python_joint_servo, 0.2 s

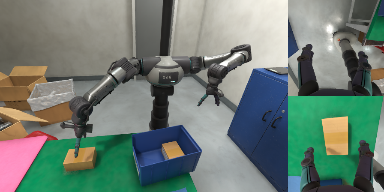R joints 108 9 -49 60 -138 54 -50, 397 -429 887, 5 -21 -98, -100 -1 -5, 83, tips 0 -50 96, 8 49 97, -8 49 97. L joints 129 51 57 126 109 76 -24, 270 170 951, 0 0 -100, 0 -100 0, 83, tips 0 50 96, 8 -49 97, -8 -49 97. Torso joints 293. Camera 808 -233 1322, -86 12 -49, 13 99 1
right.servo_j([1.892, 0.152, -0.851, 1.054, -2.400, 0.940, -0.866])
right.gripper.move(0.083)
right.move_thumb(0.000, -0.050, 0.096)
right.move_index(0.008, 0.049, 0.097)
right.move_middle(-0.008, 0.049, 0.097)
left.servo_j([2.248, 0.895, 0.996, 2.206, 1.894, 1.326, -0.421])
left.gripper.move(0.083)
left.move_thumb(0.000, 0.050, 0.096)
left.move_index(0.008, -0.049, 0.097)
left.move_middle(-0.008, -0.049, 0.097)
torso.move(0.293)

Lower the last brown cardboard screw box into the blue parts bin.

right.servo_j([1.873, 0.160, -0.845, 1.041, -2.395, 0.931, -0.866])
